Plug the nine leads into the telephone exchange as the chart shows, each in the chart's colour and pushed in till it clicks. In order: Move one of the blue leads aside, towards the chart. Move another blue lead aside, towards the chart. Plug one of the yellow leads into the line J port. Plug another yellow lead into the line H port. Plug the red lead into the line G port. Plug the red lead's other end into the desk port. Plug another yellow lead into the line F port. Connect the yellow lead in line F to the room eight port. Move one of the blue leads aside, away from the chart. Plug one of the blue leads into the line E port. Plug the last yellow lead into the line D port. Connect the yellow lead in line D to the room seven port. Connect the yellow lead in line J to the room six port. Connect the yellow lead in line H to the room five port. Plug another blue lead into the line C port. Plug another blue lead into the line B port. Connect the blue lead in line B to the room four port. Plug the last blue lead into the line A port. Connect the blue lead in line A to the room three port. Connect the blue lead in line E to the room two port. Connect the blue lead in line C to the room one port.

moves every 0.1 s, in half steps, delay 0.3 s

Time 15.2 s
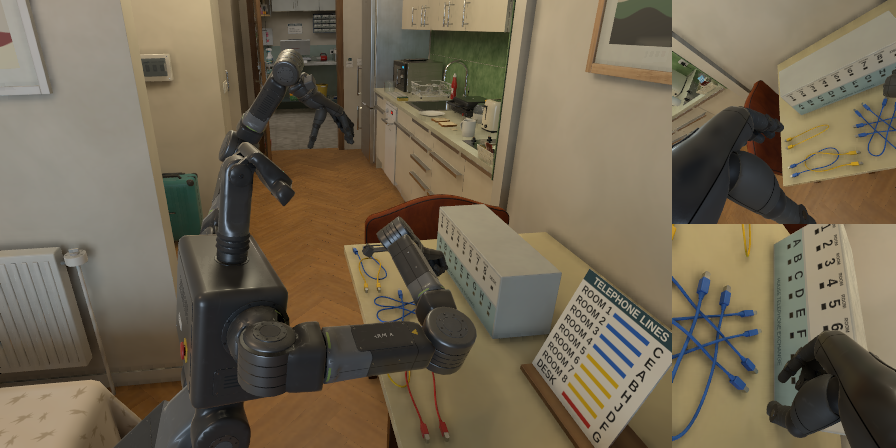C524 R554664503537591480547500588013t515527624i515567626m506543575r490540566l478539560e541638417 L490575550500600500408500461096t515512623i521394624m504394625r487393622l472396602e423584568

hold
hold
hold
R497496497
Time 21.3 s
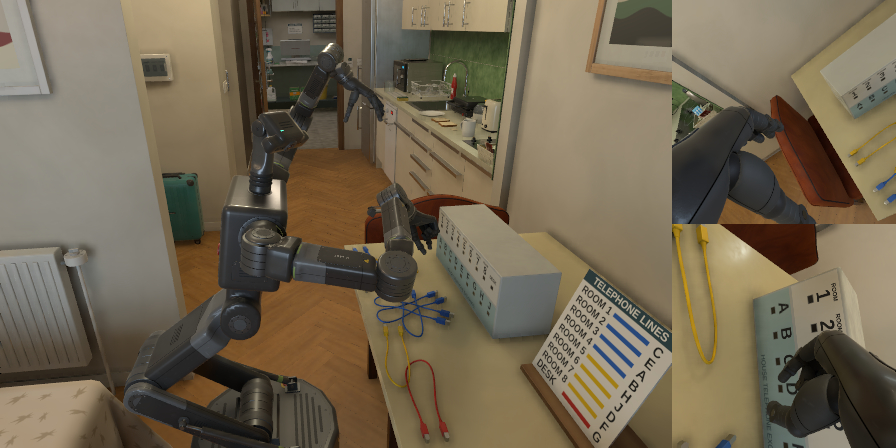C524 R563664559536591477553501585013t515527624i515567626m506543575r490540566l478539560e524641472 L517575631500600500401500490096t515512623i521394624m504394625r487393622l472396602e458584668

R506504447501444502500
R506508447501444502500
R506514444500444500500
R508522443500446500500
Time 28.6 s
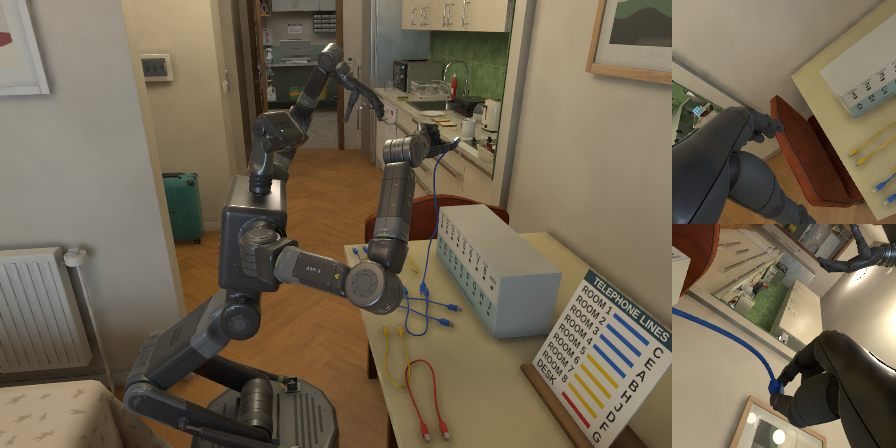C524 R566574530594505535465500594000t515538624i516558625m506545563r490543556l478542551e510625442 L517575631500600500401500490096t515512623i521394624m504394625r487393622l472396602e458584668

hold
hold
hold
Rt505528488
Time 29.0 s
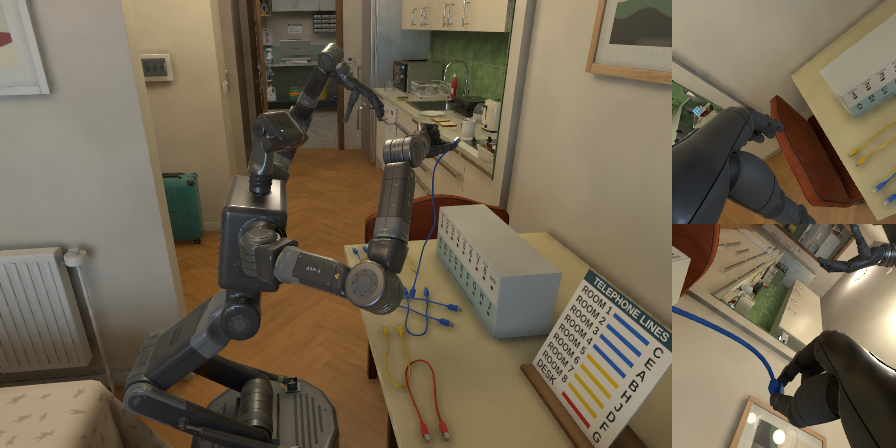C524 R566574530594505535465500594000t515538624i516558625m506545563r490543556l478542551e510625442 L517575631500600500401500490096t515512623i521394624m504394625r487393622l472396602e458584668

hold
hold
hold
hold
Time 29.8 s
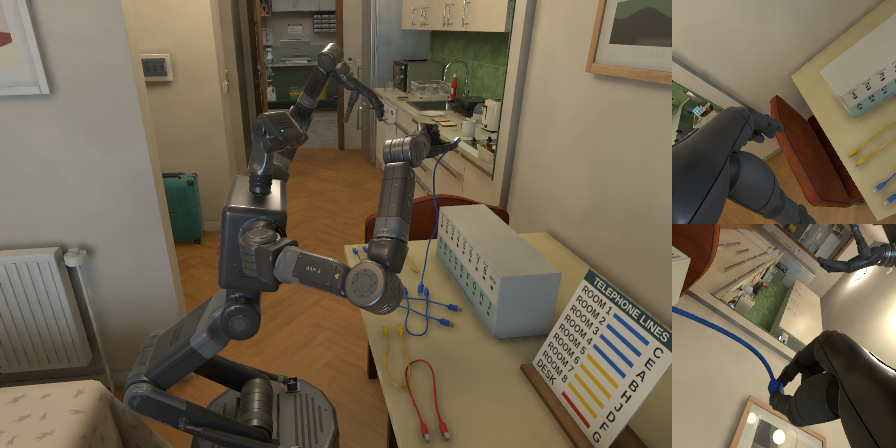C524 R566574530594505535465500594000t515538624i516558625m506545563r490543556l478542551e510625442 L517575631500600500401500490096t515512623i521394624m504394625r487393622l472396602e458584668

hold
hold
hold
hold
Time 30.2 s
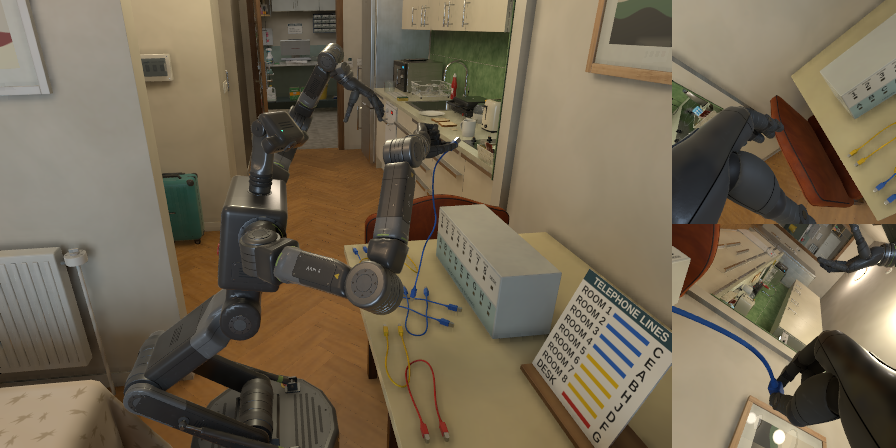C524 R566574530594505535465500594000t515538624i516558625m506545563r490543556l478542551e510625442 L517575631500600500401500490096t515512623i521394624m504394625r487393622l472396602e458584668

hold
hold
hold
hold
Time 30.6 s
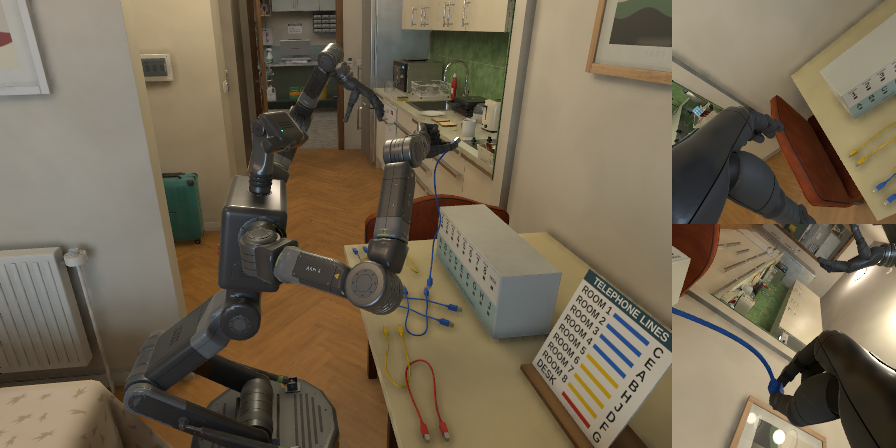C524 R566574530594505535465500594000t515538624i516558625m506545563r490543556l478542551e510625442 L517575631500600500401500490096t515512623i521394624m504394625r487393622l472396602e458584668

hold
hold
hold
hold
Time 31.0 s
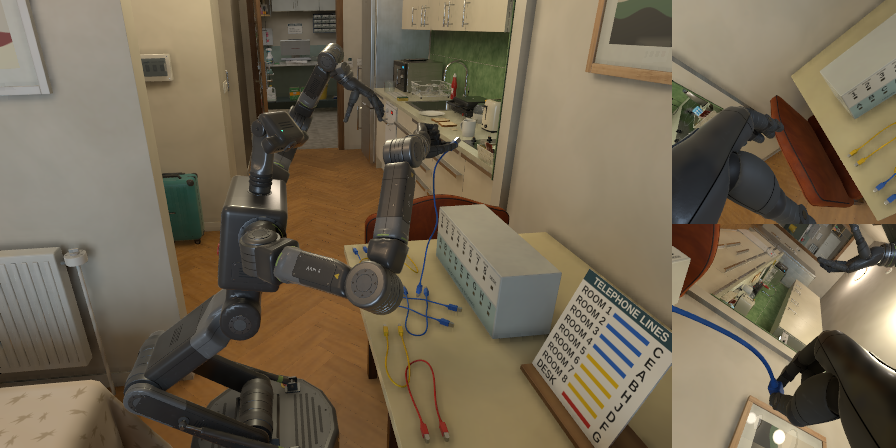C524 R566574530594505535465500594000t515538624i516558625m506545563r490543556l478542551e510625442 L517575631500600500401500490096t515512623i521394624m504394625r487393622l472396602e458584668

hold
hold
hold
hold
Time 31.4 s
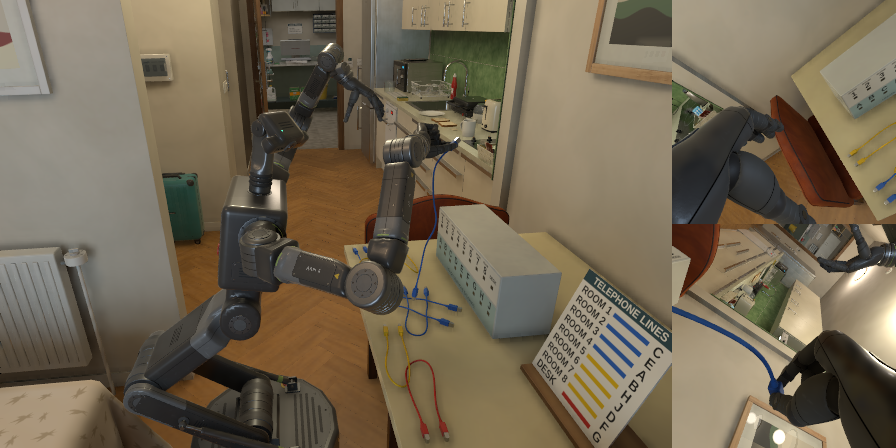C524 R566574530594505535465500594000t515538624i516558625m506545563r490543556l478542551e510625442 L517575631500600500401500490096t515512623i521394624m504394625r487393622l472396602e458584668

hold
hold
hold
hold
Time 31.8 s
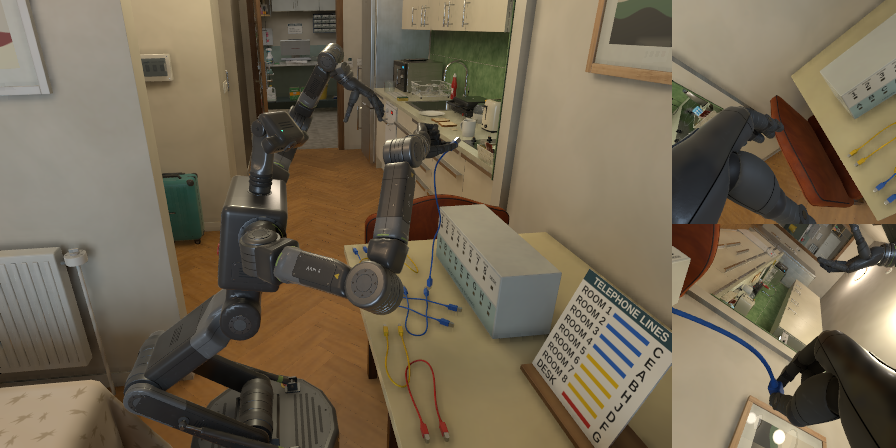C524 R566574530594505535465500594000t515538624i516558625m506545563r490543556l478542551e510625442 L517575631500600500401500490096t515512623i521394624m504394625r487393622l472396602e458584668

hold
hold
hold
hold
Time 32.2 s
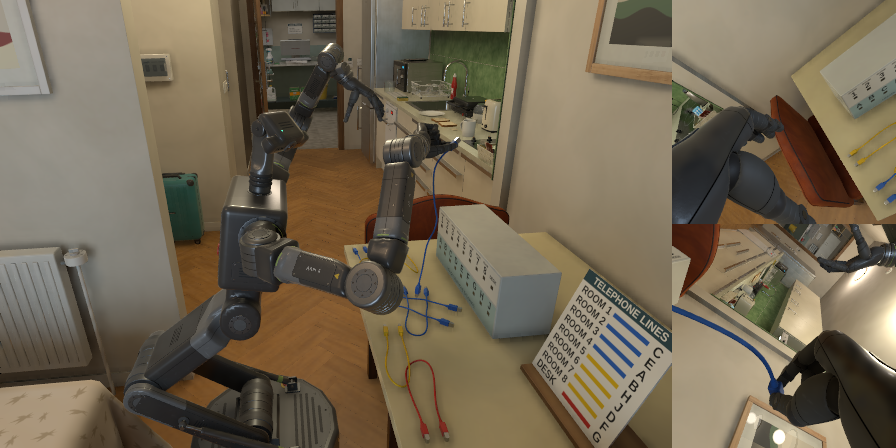C524 R566574530594505535465500594000t515538624i516558625m506545563r490543556l478542551e510625442 L517575631500600500401500490096t515512623i521394624m504394625r487393622l472396602e458584668

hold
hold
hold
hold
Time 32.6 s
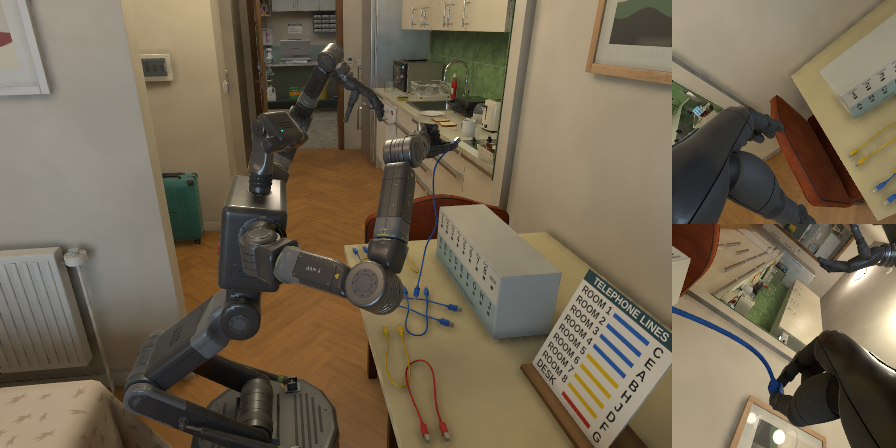C524 R566574530594505535465500594000t515538624i516558625m506545563r490543556l478542551e510625442 L517575631500600500401500490096t515512623i521394624m504394625r487393622l472396602e458584668

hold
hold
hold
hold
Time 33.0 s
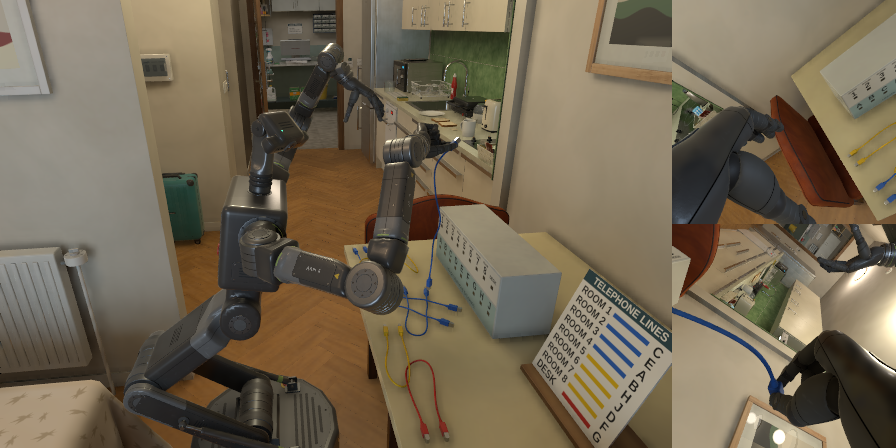C524 R566574530594505535465500594000t515538624i516558625m506545563r490543556l478542551e510625442 L517575631500600500401500490096t515512623i521394624m504394625r487393622l472396602e458584668

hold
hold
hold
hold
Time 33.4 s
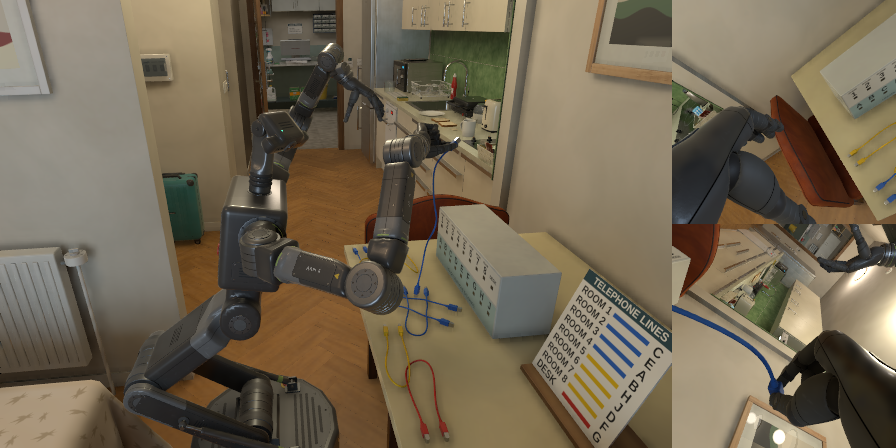C524 R566574530594505535465500594000t515538624i516558625m506545563r490543556l478542551e510625442 L517575631500600500401500490096t515512623i521394624m504394625r487393622l472396602e458584668

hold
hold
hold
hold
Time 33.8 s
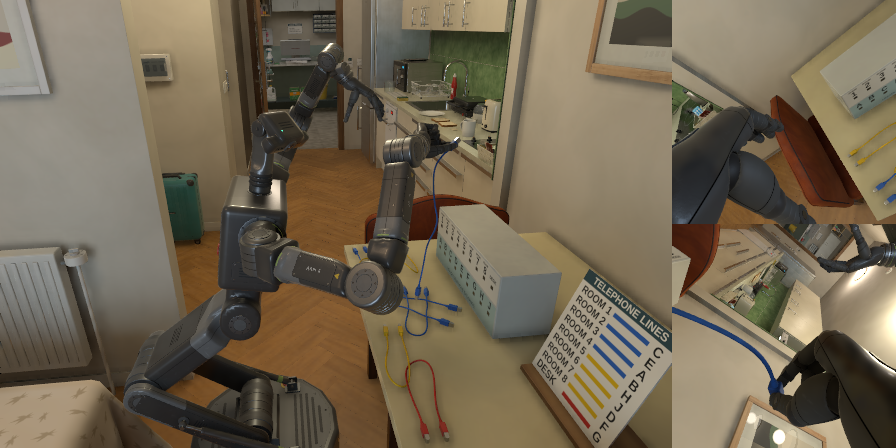C524 R566574530594505535465500594000t515538624i516558625m506545563r490543556l478542551e510625442 L517575631500600500401500490096t515512623i521394624m504394625r487393622l472396602e458584668

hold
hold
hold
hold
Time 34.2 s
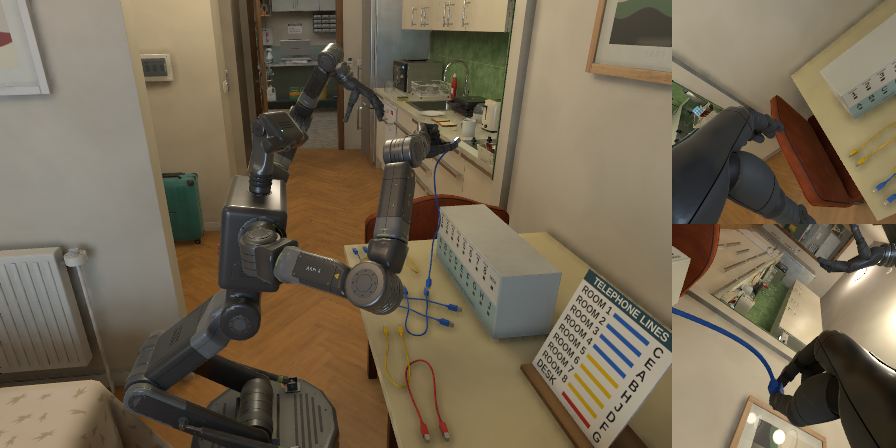C524 R566574530594505535465500594000t515538624i516558625m506545563r490543556l478542551e510625442 L517575631500600500401500490096t515512623i521394624m504394625r487393622l472396602e458584668

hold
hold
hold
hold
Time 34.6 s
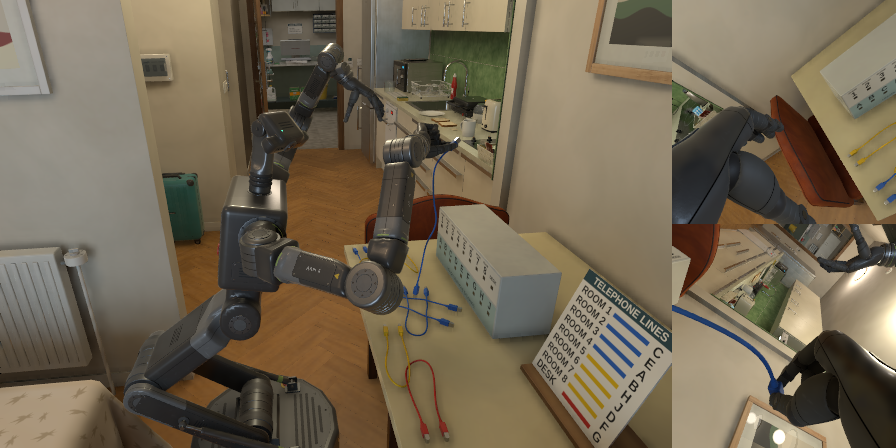C524 R566574530594505535465500594000t515538624i516558625m506545563r490543556l478542551e510625442 L517575631500600500401500490096t515512623i521394624m504394625r487393622l472396602e458584668

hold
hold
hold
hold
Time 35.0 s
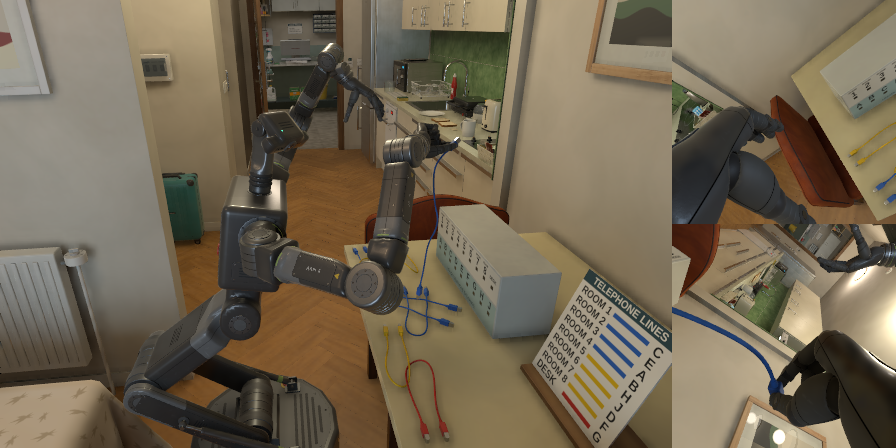C524 R566574530594505535465500594000t515538624i516558625m506545563r490543556l478542551e510625442 L517575631500600500401500490096t515512623i521394624m504394625r487393622l472396602e458584668

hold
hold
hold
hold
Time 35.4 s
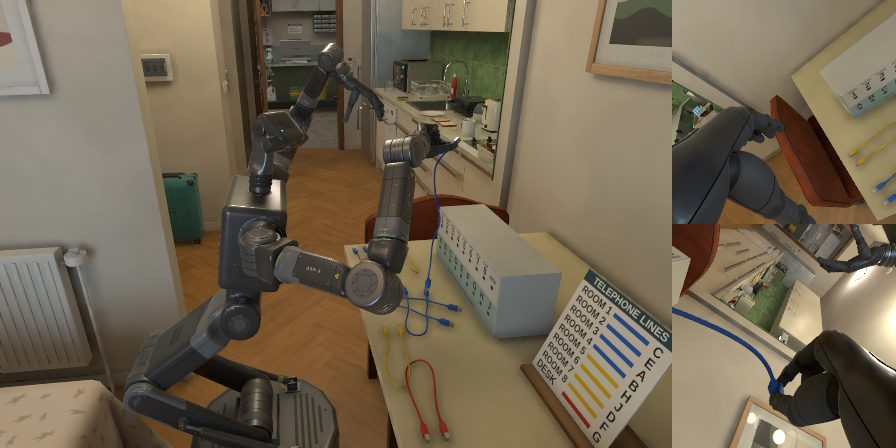C524 R566574530594505535465500594000t515538624i516558625m506545563r490543556l478542551e510625442 L517575631500600500401500490096t515512623i521394624m504394625r487393622l472396602e458584668

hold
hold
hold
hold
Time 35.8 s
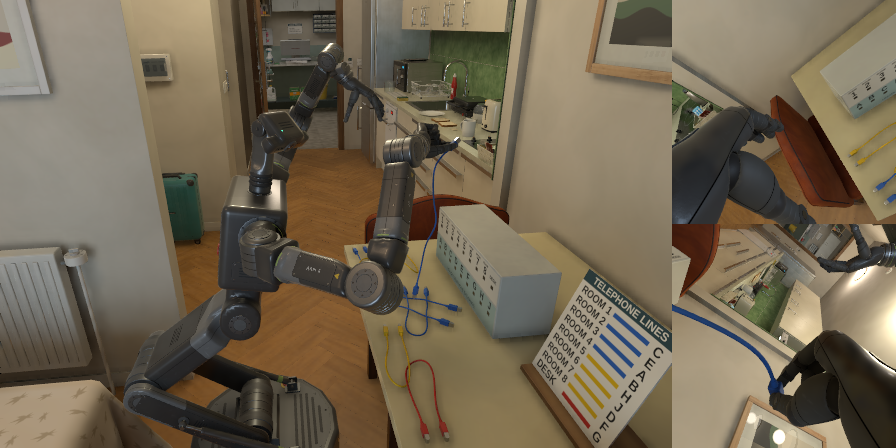C524 R566574530594505535465500594000t515538624i516558625m506545563r490543556l478542551e510625442 L517575631500600500401500490096t515512623i521394624m504394625r487393622l472396602e458584668

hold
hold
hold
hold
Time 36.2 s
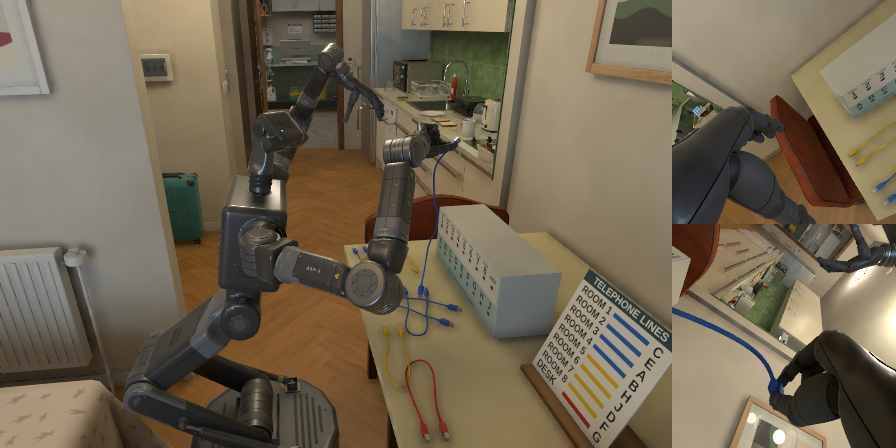C524 R566574530594505535465500594000t515538624i516558625m506545563r490543556l478542551e510625442 L517575631500600500401500490096t515512623i521394624m504394625r487393622l472396602e458584668

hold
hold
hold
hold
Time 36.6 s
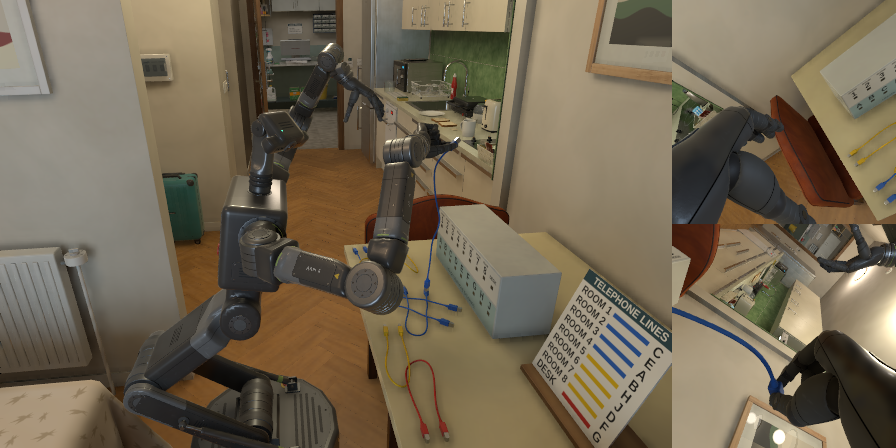C524 R566574530594505535465500594000t515538624i516558625m506545563r490543556l478542551e510625442 L517575631500600500401500490096t515512623i521394624m504394625r487393622l472396602e458584668

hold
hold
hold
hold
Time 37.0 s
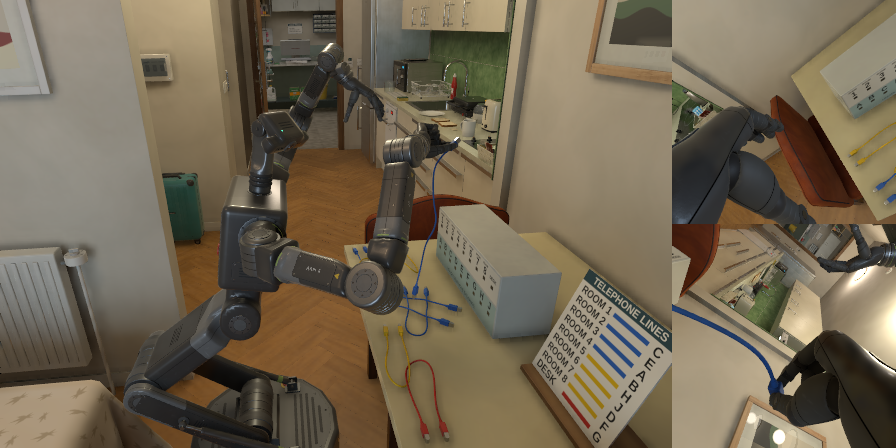C524 R566574530594505535465500594000t515538624i516558625m506545563r490543556l478542551e510625442 L517575631500600500401500490096t515512623i521394624m504394625r487393622l472396602e458584668

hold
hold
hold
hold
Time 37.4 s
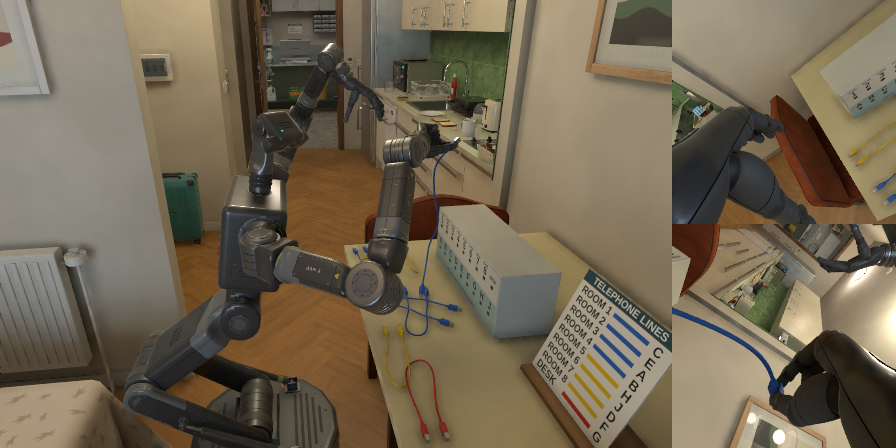C524 R566574530594505535465500594000t515538624i516558625m506545563r490543556l478542551e510625442 L517575631500600500401500490096t515512623i521394624m504394625r487393622l472396602e458584668

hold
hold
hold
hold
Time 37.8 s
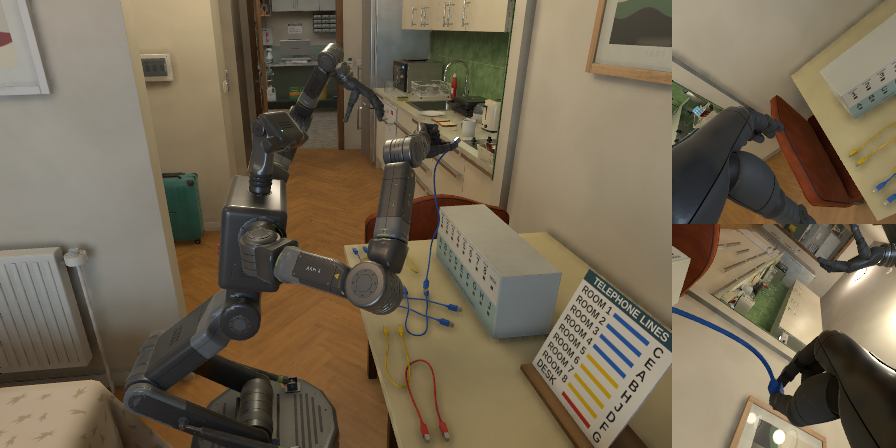C524 R566574530594505535465500594000t515538624i516558625m506545563r490543556l478542551e510625442 L517575631500600500401500490096t515512623i521394624m504394625r487393622l472396602e458584668

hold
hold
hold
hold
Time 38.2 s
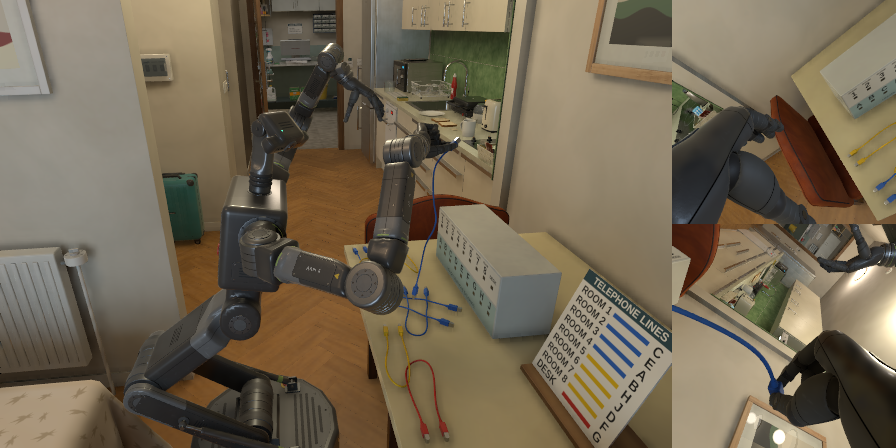C524 R566574530594505535465500594000t515538624i516558625m506545563r490543556l478542551e510625442 L517575631500600500401500490096t515512623i521394624m504394625r487393622l472396602e458584668

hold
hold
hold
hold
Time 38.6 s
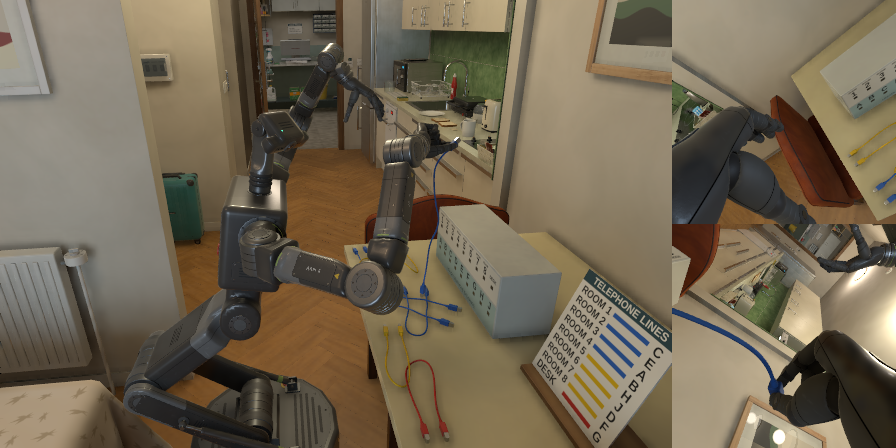C524 R566574530594505535465500594000t515538624i516558625m506545563r490543556l478542551e510625442 L517575631500600500401500490096t515512623i521394624m504394625r487393622l472396602e458584668

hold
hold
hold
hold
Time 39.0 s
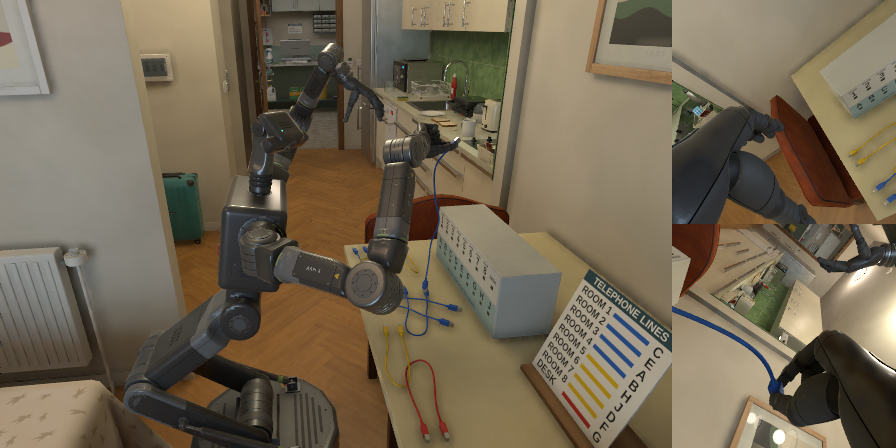C524 R566574530594505535465500594000t515538624i516558625m506545563r490543556l478542551e510625442 L517575631500600500401500490096t515512623i521394624m504394625r487393622l472396602e458584668

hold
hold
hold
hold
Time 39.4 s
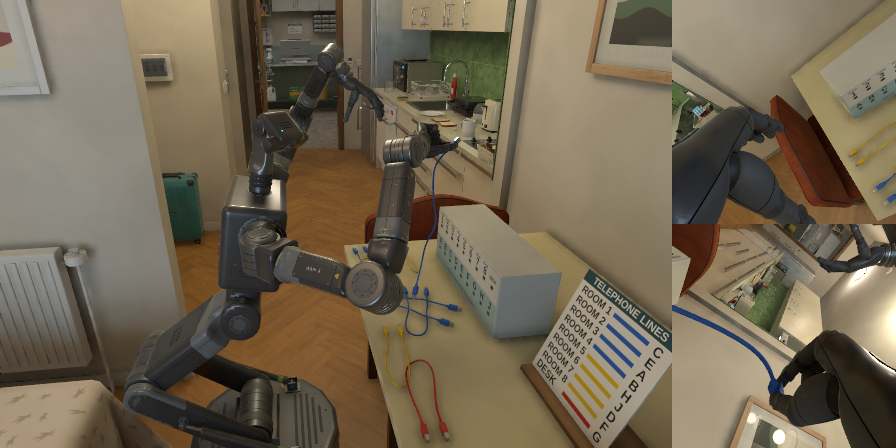C524 R566574530594505535465500594000t515538624i516558625m506545563r490543556l478542551e510625442 L517575631500600500401500490096t515512623i521394624m504394625r487393622l472396602e458584668

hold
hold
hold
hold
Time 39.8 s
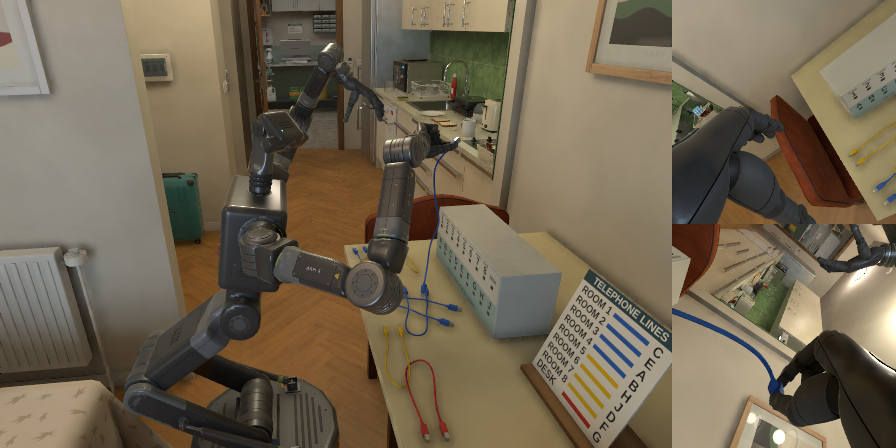C524 R566574530594505535465500594000t515538624i516558625m506545563r490543556l478542551e510625442 L517575631500600500401500490096t515512623i521394624m504394625r487393622l472396602e458584668

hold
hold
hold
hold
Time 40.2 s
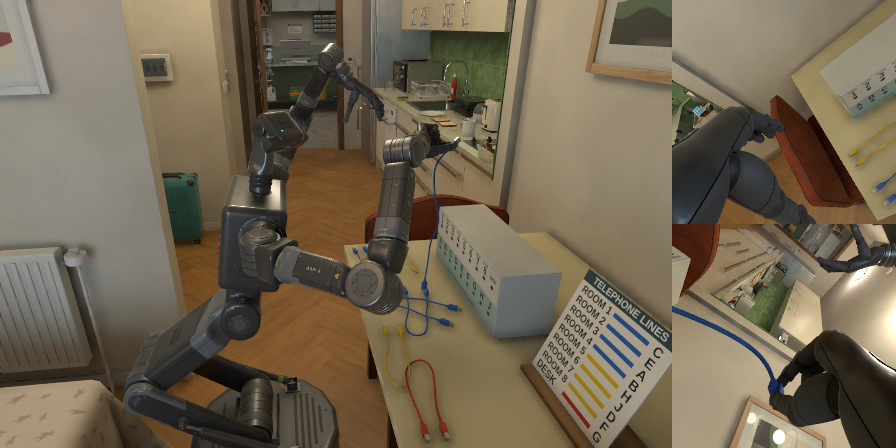C524 R566574530594505535465500594000t515538624i516558625m506545563r490543556l478542551e510625442 L517575631500600500401500490096t515512623i521394624m504394625r487393622l472396602e458584668

R498498492
R499498480
R499498464
R499496448
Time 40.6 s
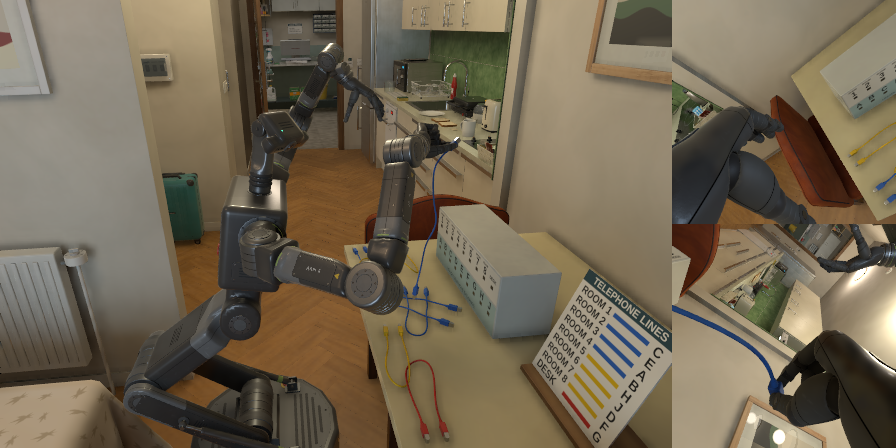C524 R566574530594505535465500594000t515538624i516558625m506545563r490543556l478542551e510625442 L517575631500600500401500490096t515512623i521394624m504394625r487393622l472396602e458584668

R500496428500506500500
R501498413500514500500
R501498397500526500500
R501498384500538500500e433494443
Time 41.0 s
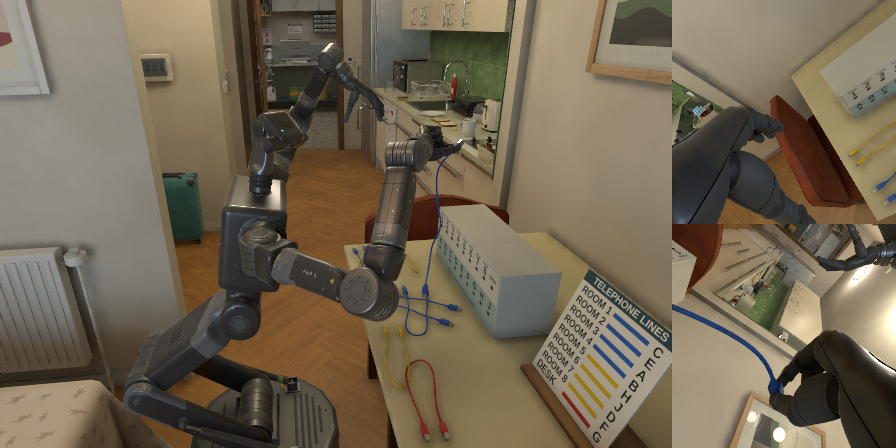C524 R566574521594505535465500594000t515538624i516558625m506545563r490543556l478542551e507626439 L517575631500600500401500490096t515512623i521394624m504394625r487393622l472396602e458585668

R502498376500550500500
R505496375500560500500
R512496380500564500500
R517498384500566500500
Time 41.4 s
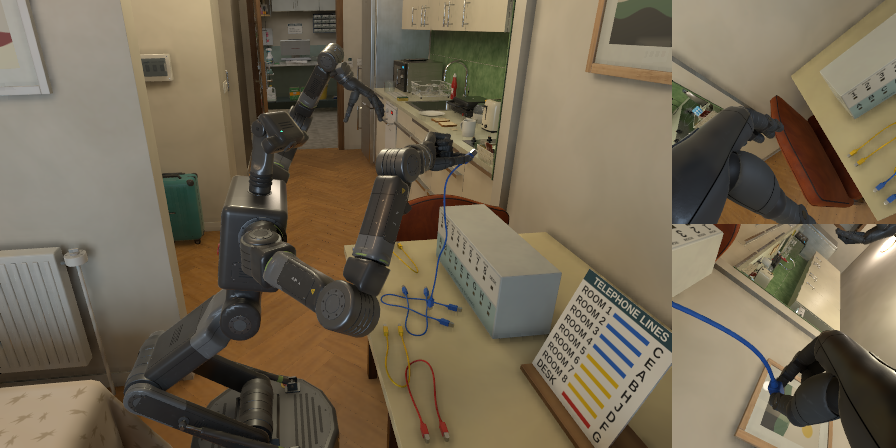C524 R567574497599505513487500599000t515538624i516558625m506545563r490543556l478542551e496627428 L517575631500600500401500490096t515512623i521394624m504394625r487393622l472396602e458585668

R520498389500566500500
R524498392500566500500
R528498392500566500500
R533498392500566500500t505527487i505471485
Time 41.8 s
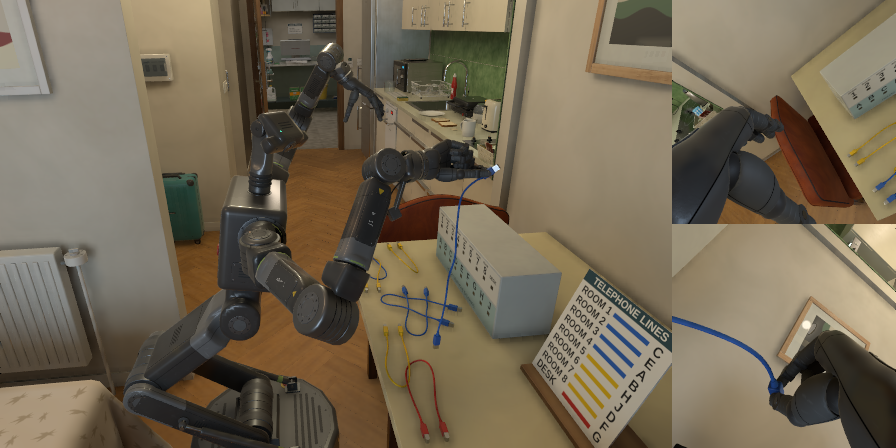C524 R570574469594505467534500594000t515538624i516558625m506545563r490543556l478542551e486625422 L517575631500600500401500490096t515512623i521394624m504394625r487393622l472396602e458585668

R538496393500566500500
R540498397500562500500
R538498402498554501500
R535498409498546501500e527488522
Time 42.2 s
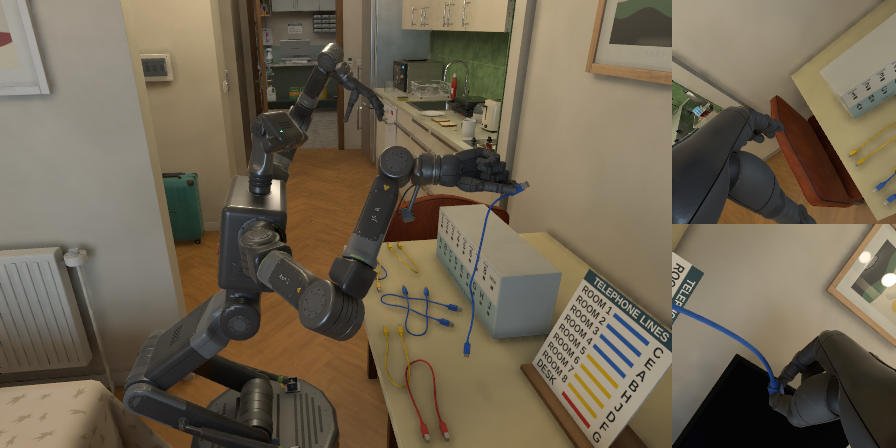C524 R576574444568505427574500568000t516538624i517558625m506545563r490543556l478542551e489624423 L517575631500600500401500490096t515512623i521394624m504394625r487393622l472396602e458585668

R529498419500538500500e521486518
R525498432500530500500
R521496446498522501500
R517502459498516501500
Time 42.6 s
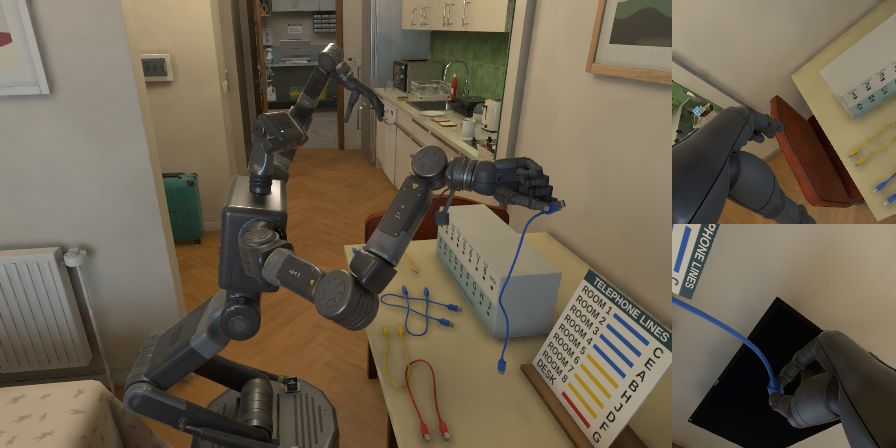C524 R583574422535506407594500535000t516537624i517558625m506545563r490543556l478542551e496622428 L517575631500600500401500490096t515512623i521394624m504394625r487393622l472396602e458585668

R510522476499510498500
R505548493502506499500
R498572513510502501500
R491586530518500504500
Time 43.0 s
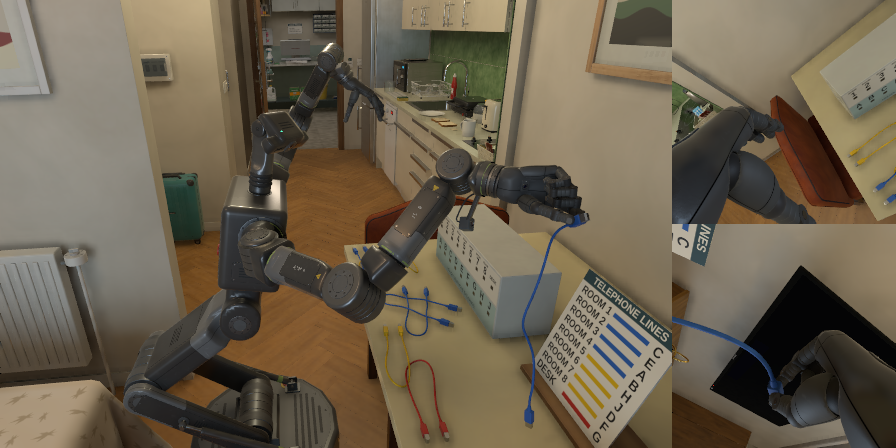C524 R586575410520506402598500520000t516537624i517558625m506545563r490543556l478542551e499620431 L517575631500600500401500490096t515512623i521394624m504394625r487393622l472396602e458585668

R483586548522500504500
R480578563522500504500
R476570574521500505500
R474562582518500504500e508514507
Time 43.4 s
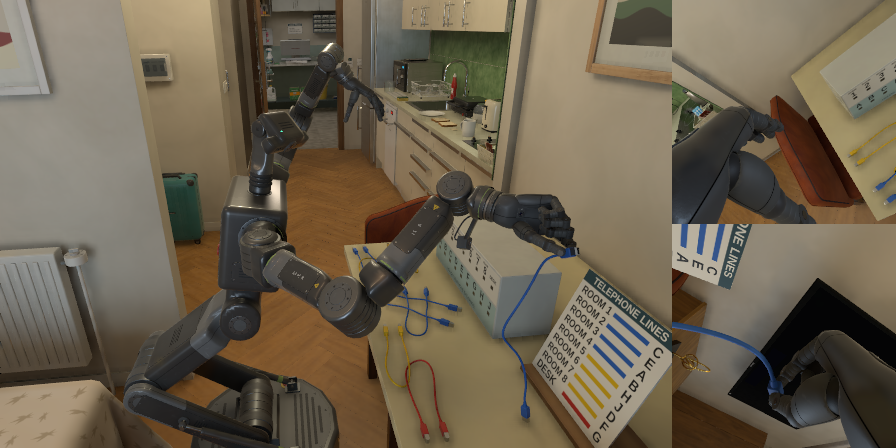C524 R585592414518514403598500519000t516537624i517558625m506545563r490543556l478542551e497626429 L517575631500600500401500490096t515512623i521394624m504394625r487393622l472396602e458585668

R473556585518502504500e513512511
R472556583518502504500
R472564579521500505500
R473572569522500504500
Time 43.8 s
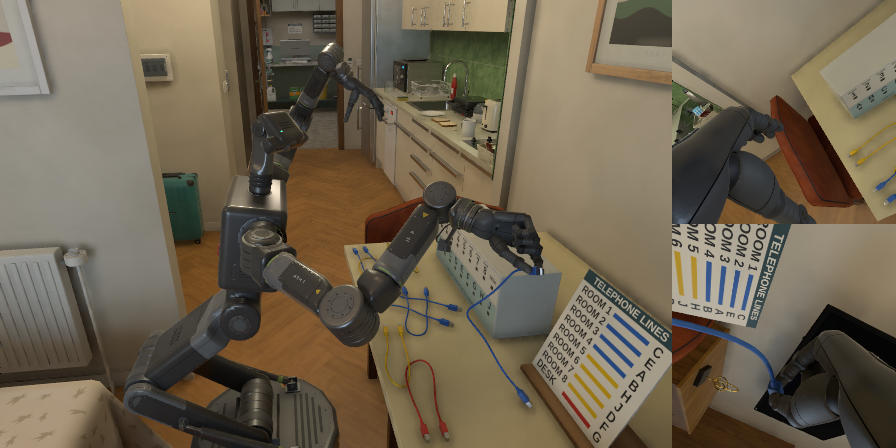C524 R580609432518530406598500519000t516537624i517558625m506545563r490543556l478542551e498632430 L517575631500600500401500490096t515512623i521394624m504394625r487393622l472396602e458584668

R478582544525500505500
R481592519526500506500
R485596490528502505500
R493594465527500504500e446520463
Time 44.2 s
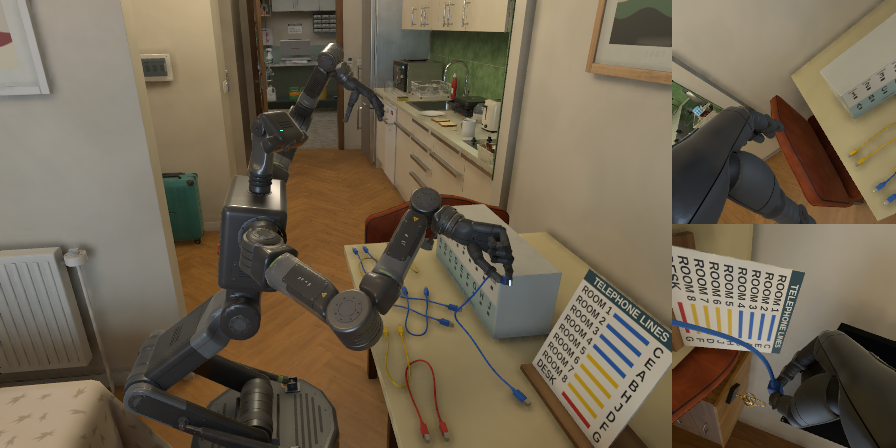C524 R575625447517545412598499519000t516537624i517558625m506545563r490543556l478542551e499638431 L517575631500600500401500490096t515512623i521394624m504394625r487393622l472396602e458584668

R497588447523500506500
R499584439518500504500
R503584437512500501500
R502586436
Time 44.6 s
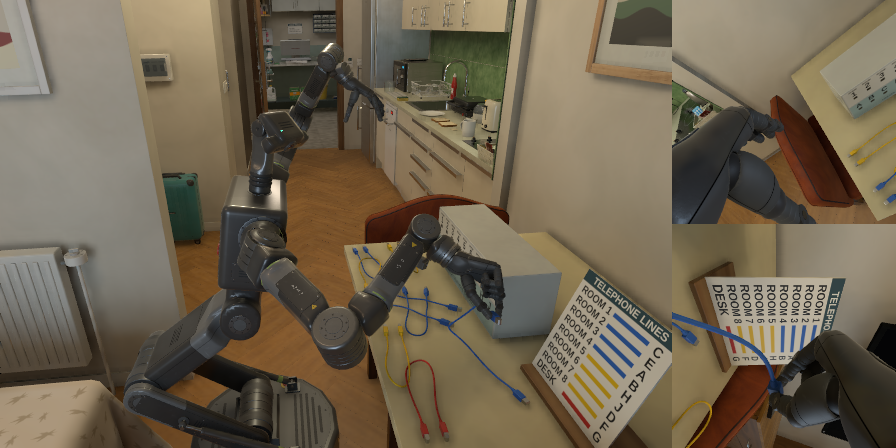C524 R573647441514561422598500518000t516537624i517558625m506545563r490543556l478542551e489643424 L517575631500600500401500490096t515512623i521394624m504394625r487393622l472396602e458585668

R500584436
R501584438
R501584443
R504582448
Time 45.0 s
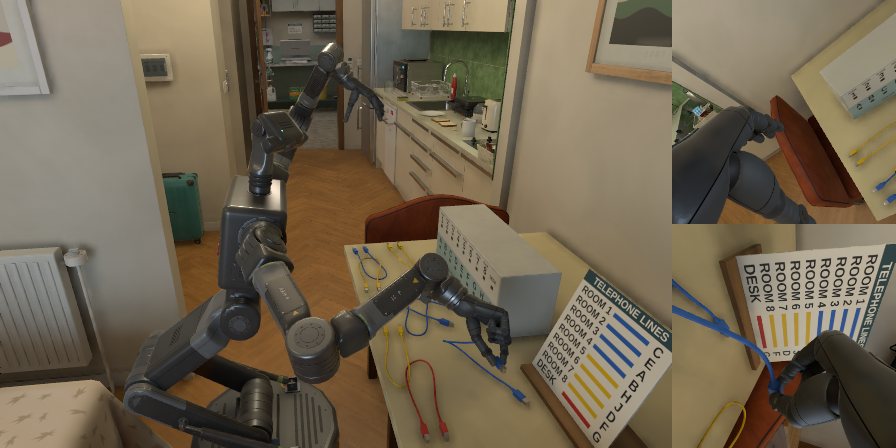C524 R573664429514565426598500518000t516537624i517558625m506545563r490543556l478542551e480644419 L517575631500600500401500490096t515512623i521394624m504394625r487393622l472396602e458584668

R506574456
R504558466
R502540478
R501522488
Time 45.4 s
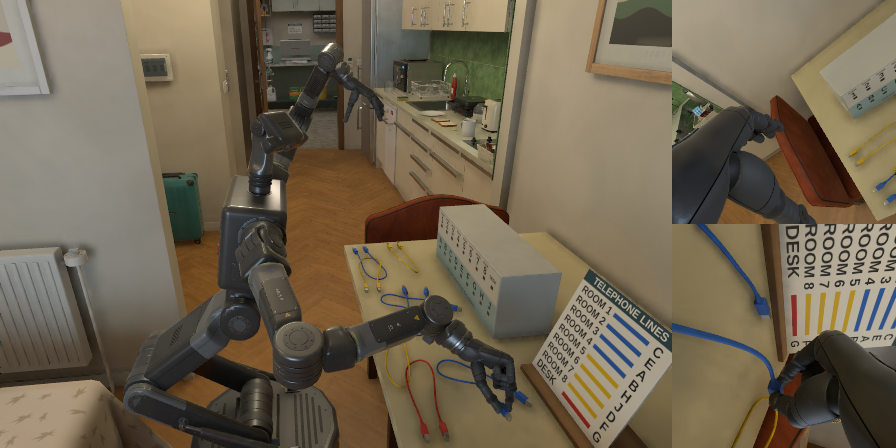C524 R574682417514565426598500518000t516537624i517558625m506545563r490543556l478542551e473644417 L517575631500600500401500490096t515512623i521394624m504394625r487393622l472396602e458585668

R500510496
hold
hold
hold
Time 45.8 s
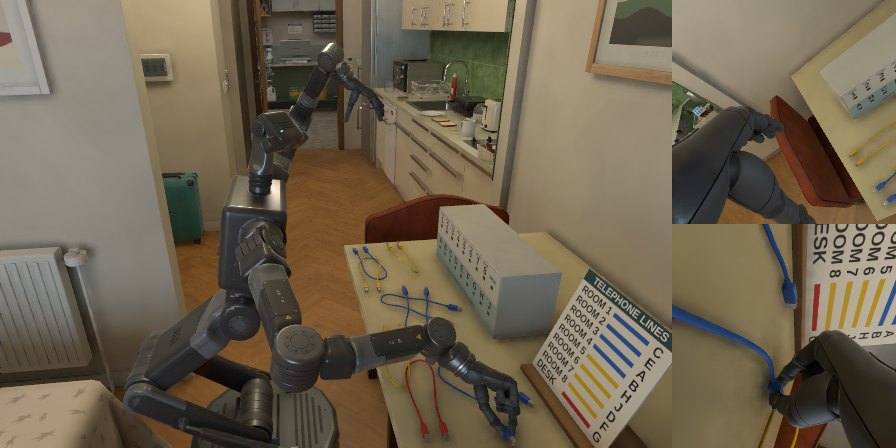C524 R575691412514565426598500518000t516537624i517558625m506545563r490543556l478542551e472646417 L517575631500600500401500490096t515512623i521394624m504394625r487393622l472396602e458584668

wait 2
Rt503514495i502484494
Rt500499500i500499500
Ri500501500
Rt500499500i500502500
Rt500499500i500502500
Rt500498500i500502500
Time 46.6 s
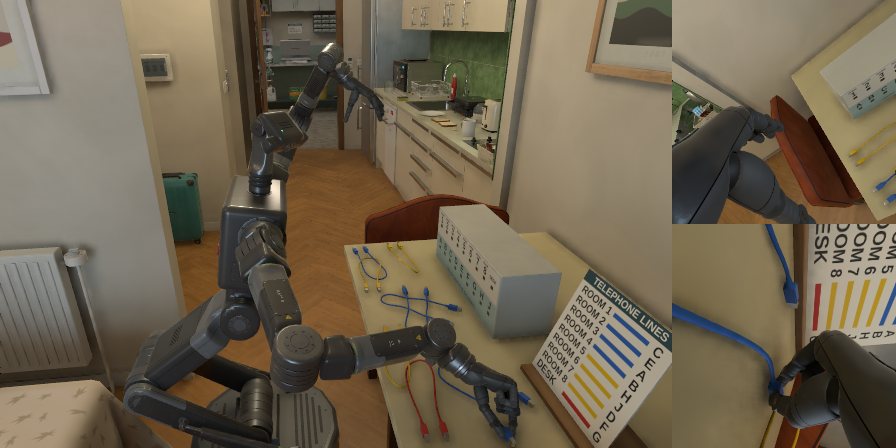C524 R575691412514565426598500518001t516536624i517558626m506545563r490543556l478542551e472646417 L517575631500600500401500490096t515512623i521394624m504394625r487393622l472396602e458584668

Rt500491500i499508500m500498503r500498504l500499503
Rt500486500i499513500m500498505
Rt500486500i499512500m500499508r500498507l501498506
Rr500500504l501499503
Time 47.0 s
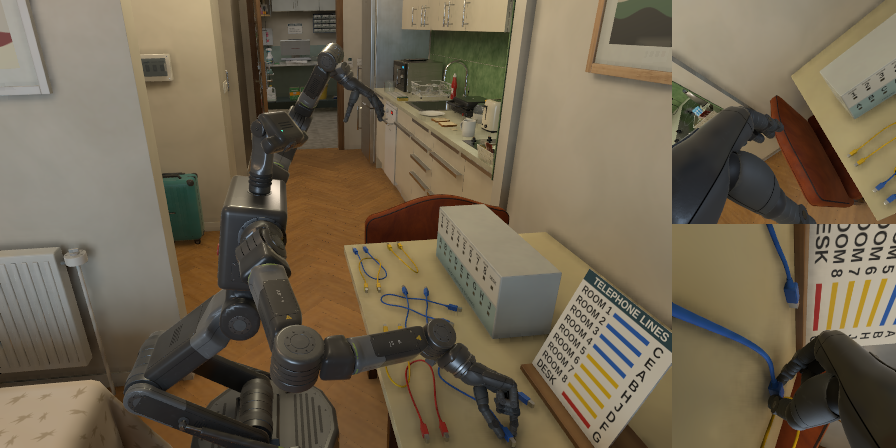C524 R575691412514565426598500518005t516533624i517561626m506545563r490543556l478542551e472646417 L517575631500600500401500490096t515512623i521394624m504394625r487393622l472396602e458584668

Rt499496500i499503500m500501506r500500504
Rl500500502
Rr500500502
Rr500500502
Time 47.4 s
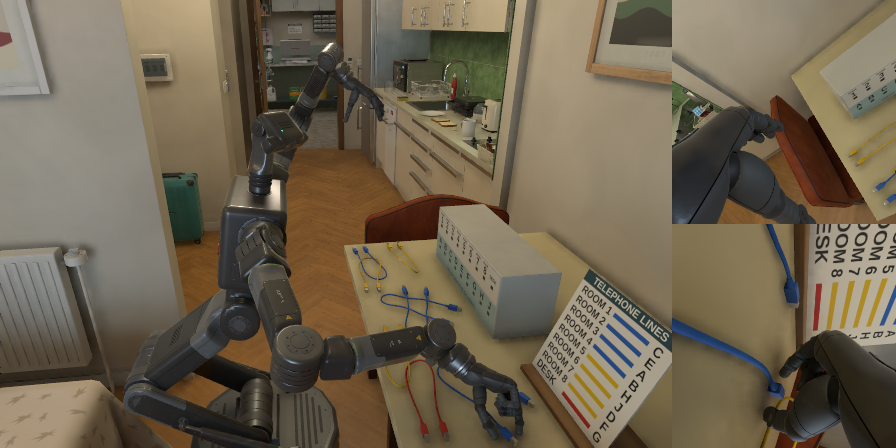C524 R575691412514565426598500518025t516519625i516574626m506543571r490541562l478540556e472646417 L517575631500600500401500490096t515512623i521394624m504394625r487393622l472396602e458584668

R498484501l500500502
R498464501503500501500r500499501
R499448498513500502500l501500501
R498442496531500506500l501499501
